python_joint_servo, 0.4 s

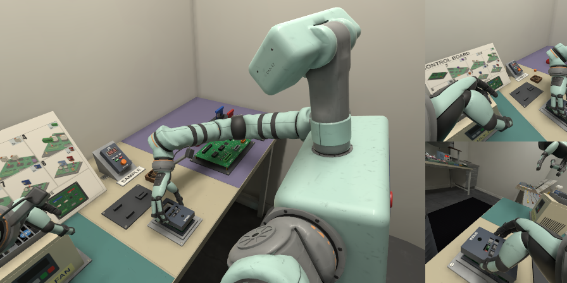R joints 84 22 -55 84 129 -87 14, 426 109 52, -47 -1 -88, -2 100 0, 52, tips 12 8 105, 17 72 105, 3 73 105. L joints 63 120 -46 112 159 -53 18, 480 332 218, -9 -52 -85, -99 17 0, 32, tips 13 -9 104, 13 -70 105, 5 -37 62. Torso joints 139. Base. Camera 94 417 564, 46 -71 -54, -85 -53 -2
right.servo_j([1.467, 0.390, -0.967, 1.467, 2.245, -1.519, 0.242])
right.gripper.move(0.052)
right.move_thumb(0.012, 0.008, 0.105)
right.move_index(0.017, 0.072, 0.105)
right.move_middle(0.003, 0.073, 0.105)
left.servo_j([1.104, 2.095, -0.796, 1.955, 2.771, -0.918, 0.309])
left.gripper.move(0.032)
left.move_thumb(0.013, -0.009, 0.104)
left.move_index(0.013, -0.070, 0.105)
left.move_middle(0.005, -0.037, 0.062)
torso.move(0.139)
base.move(0.000, 0.000, 0.000)

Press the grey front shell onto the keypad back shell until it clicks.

right.servo_j([1.465, 0.386, -0.968, 1.452, 2.259, -1.527, 0.236])
right.gripper.move(0.038)
right.move_thumb(0.015, 0.048, 0.093)
right.move_index(0.017, 0.044, 0.100)
right.move_middle(0.003, 0.057, 0.102)
